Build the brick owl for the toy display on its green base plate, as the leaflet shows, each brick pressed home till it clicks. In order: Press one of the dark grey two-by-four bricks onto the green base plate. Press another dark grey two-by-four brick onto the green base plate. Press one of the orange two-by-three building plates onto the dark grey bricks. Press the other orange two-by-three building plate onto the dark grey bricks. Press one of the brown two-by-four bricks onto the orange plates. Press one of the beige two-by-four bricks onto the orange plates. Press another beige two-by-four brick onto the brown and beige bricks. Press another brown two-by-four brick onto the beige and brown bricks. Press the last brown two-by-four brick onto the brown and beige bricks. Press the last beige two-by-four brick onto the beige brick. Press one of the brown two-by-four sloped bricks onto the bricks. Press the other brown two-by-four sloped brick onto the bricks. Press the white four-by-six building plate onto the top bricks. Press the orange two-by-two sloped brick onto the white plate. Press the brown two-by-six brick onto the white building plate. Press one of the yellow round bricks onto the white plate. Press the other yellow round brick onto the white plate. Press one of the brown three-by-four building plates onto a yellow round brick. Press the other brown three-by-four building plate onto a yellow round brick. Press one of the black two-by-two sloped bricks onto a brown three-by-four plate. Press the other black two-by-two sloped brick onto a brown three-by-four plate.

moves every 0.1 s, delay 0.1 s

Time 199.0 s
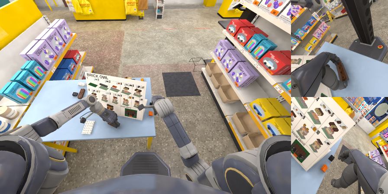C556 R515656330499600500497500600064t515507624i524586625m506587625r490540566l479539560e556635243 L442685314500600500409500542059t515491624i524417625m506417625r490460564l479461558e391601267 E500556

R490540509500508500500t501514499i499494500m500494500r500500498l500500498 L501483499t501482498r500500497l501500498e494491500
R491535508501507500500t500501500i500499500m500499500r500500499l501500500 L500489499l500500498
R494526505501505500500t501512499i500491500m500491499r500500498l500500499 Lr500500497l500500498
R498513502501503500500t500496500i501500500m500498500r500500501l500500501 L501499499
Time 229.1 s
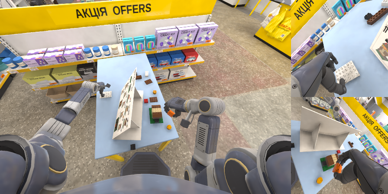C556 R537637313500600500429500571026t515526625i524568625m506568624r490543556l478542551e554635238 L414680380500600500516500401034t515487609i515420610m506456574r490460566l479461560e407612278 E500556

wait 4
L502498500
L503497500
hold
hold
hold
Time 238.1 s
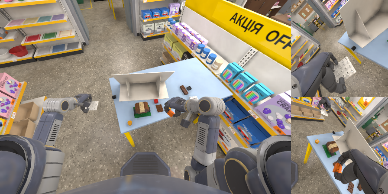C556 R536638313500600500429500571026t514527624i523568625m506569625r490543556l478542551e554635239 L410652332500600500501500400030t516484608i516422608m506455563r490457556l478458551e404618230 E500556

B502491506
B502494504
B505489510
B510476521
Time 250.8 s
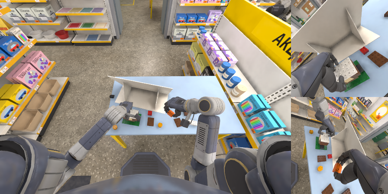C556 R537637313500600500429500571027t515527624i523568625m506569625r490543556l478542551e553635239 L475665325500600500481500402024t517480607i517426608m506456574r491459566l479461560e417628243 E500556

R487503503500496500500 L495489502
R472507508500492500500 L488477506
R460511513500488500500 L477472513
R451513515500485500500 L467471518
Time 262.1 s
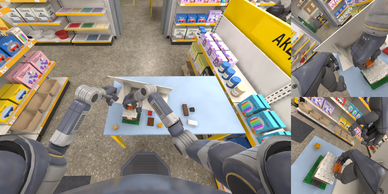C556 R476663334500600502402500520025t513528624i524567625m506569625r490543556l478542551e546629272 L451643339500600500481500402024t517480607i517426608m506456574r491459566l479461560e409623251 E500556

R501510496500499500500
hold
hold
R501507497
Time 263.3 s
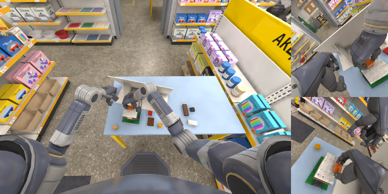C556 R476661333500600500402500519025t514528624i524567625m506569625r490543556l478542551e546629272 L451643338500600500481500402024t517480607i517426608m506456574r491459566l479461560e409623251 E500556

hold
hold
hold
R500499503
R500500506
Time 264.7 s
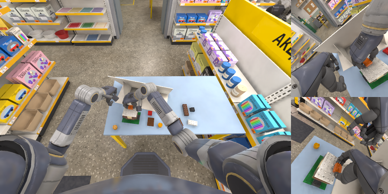C556 R476662335500600500402500519025t513528624i524567625m506569625r490543556l478542551e546629273 L451643338500600500481500402024t517480607i517426608m506456574r491459566l479461560e409623251 E500556

R501501501
R501503500
R501505498501500500500
R501508497501500499500
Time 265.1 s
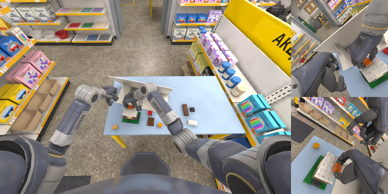C556 R476662336500600501402499519025t514528624i525567625m506569625r490543556l478542551e546629273 L451643339500600500481500402024t517480607i517426608m506456574r491459566l479461560e409623251 E500556

R501510496501499499500
hold
hold
R501508497
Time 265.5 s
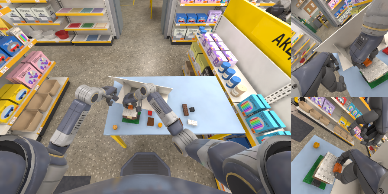C556 R475663336500600502402500519025t513528624i524567625m506569625r490543556l478542551e546629273 L451643339500600500481500402024t517480607i517426608m506456574r491459566l479461560e409623252 E500556

R501504498
R501499499499500500500
R501494499498500501500
R501493499
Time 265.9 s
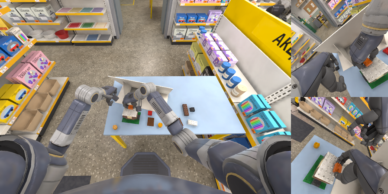C556 R476662335500600500402501519025t514528624i524567625m506569625r490543556l478542551e546628273 L451643338500600500481500402024t517480607i517426608m506456574r491459566l479461560e409623251 E500556

hold
hold
hold
hold
hold
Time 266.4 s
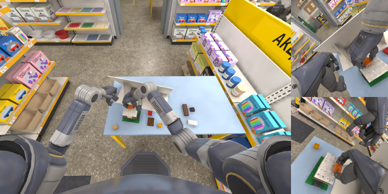C556 R476661335500600500402500519025t514528624i524567625m506569625r490543556l478542551e546628273 L451643338500600500481500402024t517480607i517426608m506456574r491459566l479461560e409623251 E500556

hold
R499499500
R498499501
R498501500500501500500
R500503499
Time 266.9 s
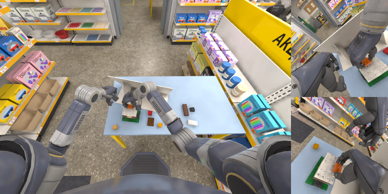C556 R475661336500600500402500519025t514528624i524567625m506569625r490543556l478542551e546628274 L451643338500600500481500402024t517480607i517426608m506456574r491459566l479461560e409623251 E500556

R501503499
R501503499
hold
R500500498
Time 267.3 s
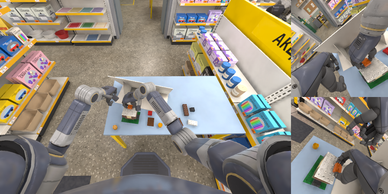C556 R475662336500600500402500520025t513528624i524567625m506569625r490543556l478542551e545628274 L451643338500600500481500402024t517480607i517426608m506456574r491459566l479461560e409623251 E500556

R501500498
R502500499
R502500500
R501501501
R501503500
R501505498501500500500
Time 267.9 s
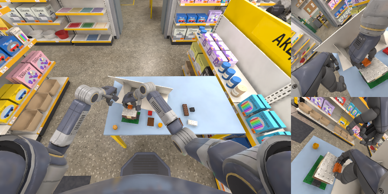C556 R475662336500600500402500520025t514528624i525567625m506569625r490543556l478542551e545628274 L451643338500600500481500402024t517480607i517426608m506456574r491459566l479461560e409623251 E500556

R501508496
R501510496501499499500
R501511496501499499500
hold
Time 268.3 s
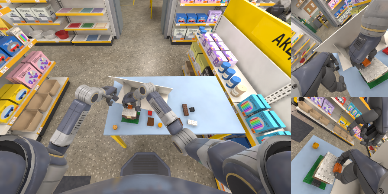C556 R474663336500600502402500519025t513528624i524567625m506569625r490543556l478542551e545628274 L451643339500600500481500402024t517480607i517426608m506456574r491459566l479461560e409623251 E500556

hold
R501508497
R501504498499500500500
R501499499
R501494499498500501500
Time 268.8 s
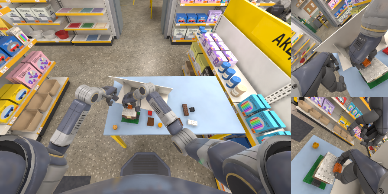C556 R475662336501600502402500520025t513528624i524567625m506569625r490543556l478542551e545628274 L451643339500600500481500402024t517480607i517426608m506456574r491459566l479461560e409623251 E500556

R501493500
hold
hold
hold
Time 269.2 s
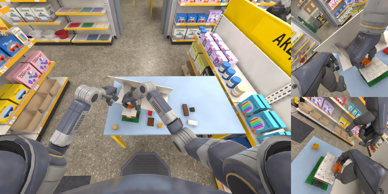C556 R475661336500600500402500520025t514528624i524567625m506569625r490543556l478542551e545628274 L451643338500600500481500402024t517480607i517426608m506456574r491459566l479461560e409623251 E500556

hold
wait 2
R500499503
R500500507
R501501506
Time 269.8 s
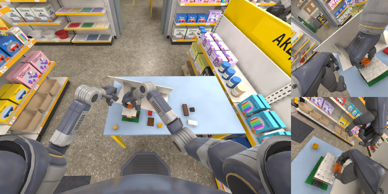C556 R475661337500600500402500520025t514528624i524567625m506569625r490543556l478542551e545627275 L451643338500600500481500402024t517480607i517426608m506456574r491459566l479461560e409623251 E500556

R501502502
R501503499
R501503498
R500501497
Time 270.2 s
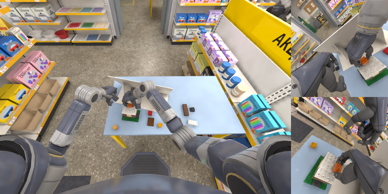C556 R475662338500600500402500520025t514528624i524567625m506569625r490543556l478542551e545627276 L451643338500600500481500402024t517480607i517426608m506456574r491459566l479461560e409623251 E500556

hold
R501500498
R503500499
R502500500
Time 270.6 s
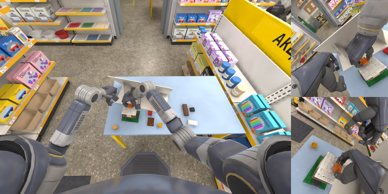C556 R475662338500600500402500519025t513528624i524567625m506569625r490543556l478542551e545627275 L451643338500600500481500402024t517480607i517426608m506456574r491459566l479461560e409623251 E500556

R501501501
R500503500
R501505498
R501508497501499499500
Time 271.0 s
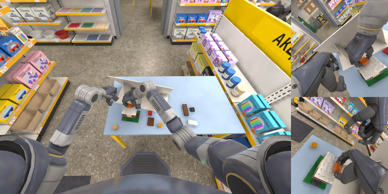C556 R474662339500600500402500520025t514528624i525567625m506569625r490543556l478542551e545627276 L451643338500600500481500402024t517480607i517426608m506456574r491459566l479461560e409623251 E500556

R501510496501499499500
R501511496
hold
hold
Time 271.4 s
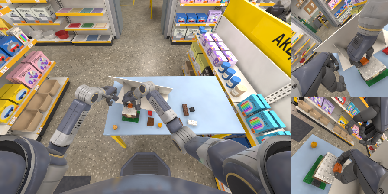C556 R474663339500600502402500519025t513528624i524567625m506569625r490543556l478542551e545627276 L451643339500600500481500402024t517480607i517426608m506456574r491459566l479461560e409623252 E500556

R501508497
R501505498
R501499498499500500500
R501494499498501501500
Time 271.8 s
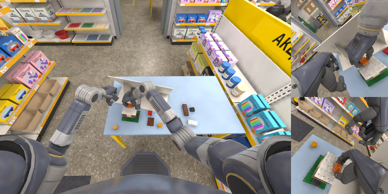C556 R475662338501600501402501519025t514528624i524567625m506569625r490543556l478542551e545627276 L451643339500600500481500402024t517480607i517426608m506456574r491459566l479461560e409623251 E500556

R500493499
hold
hold
hold
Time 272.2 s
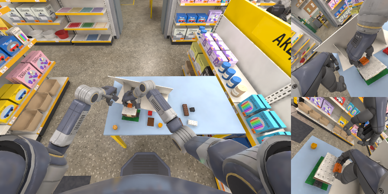C556 R474661338500600500402500520025t514528624i524567625m506569625r490543556l478542551e545627276 L451643338500600500481500402024t517480607i517426608m506456574r491459566l479461560e409623251 E500556

hold
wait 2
R500499505500499500500
R498500509
R499501507500499500500
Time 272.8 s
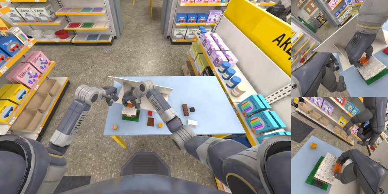C556 R474661339500600500402500519025t514528624i524567625m506569625r490543556l478542551e545627277 L451643338500600500481500402024t517480607i517426608m506456574r491459566l479461560e409623251 E500556

R500502502
R501503499
R501503498
R500501498
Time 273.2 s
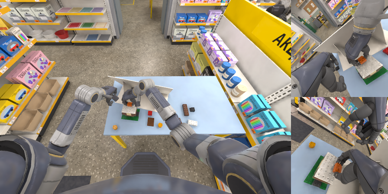C556 R474662341500600499402500518025t514528624i524567625m506569625r490543556l478542551e544626278 L451643338500600500481500402024t517480607i517426608m506456574r491459566l479461560e409623251 E500556

R500500498
R501500498
R503500499
R502501500
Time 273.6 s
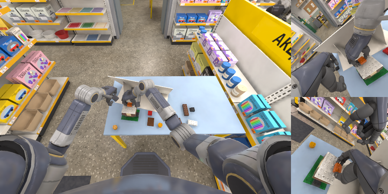C556 R474662341500600500402500518025t513528624i524567625m506569625r490543556l478542551e544626278 L451643338500600500481500402024t517480607i517426608m506456574r491459566l479461560e409623251 E500556

R501501501
R500503500
R501505498501500500500
R501508497
